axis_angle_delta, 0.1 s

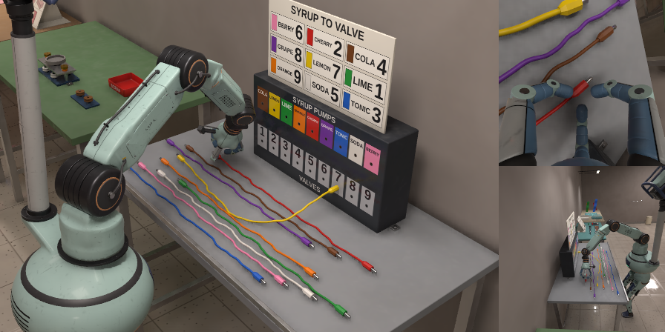R 561 323 26, 2 54 -84, 87 39 28, 29, tips 0 -23 132, 20 11 133, -19 11 132. Base. Camera -477 -1204 1101, 52 68 -52, 79 -61 0

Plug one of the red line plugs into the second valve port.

position: -0.1 0.4 -0.3; rotation: 0.00 0.00 1.00 0.5; gripper: 3.0; thumb: 0.0 0.1 -0.1; index: 0.0 0.0 0.0; middle: 0.0 0.0 0.0
base: 0.0 0.0 0.0
